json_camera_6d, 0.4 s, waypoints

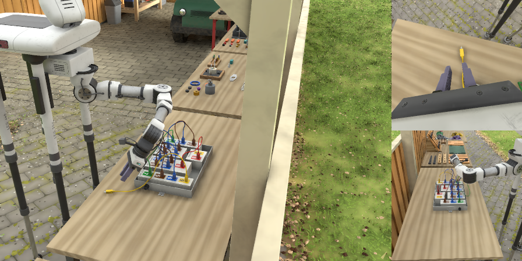R -300 189 1579, -57 78 26, -24 -47 85, 26. Base. Camera 1026, 2 -88 -48
{"arm": {"position": [-0.300, 0.189, 1.579], "rotation": [-0.785, -0.420, -0.455, -0.243, -0.467, 0.850], "gripper": 0.026}, "base": [0.000, 0.000, 0.000]}

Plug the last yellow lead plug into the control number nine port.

{"arm": {"position": [-0.357, 0.219, 1.602], "rotation": [-0.698, -0.571, -0.431, -0.147, -0.475, 0.867], "gripper": 0.026}, "base": [0.000, 0.000, 0.000]}
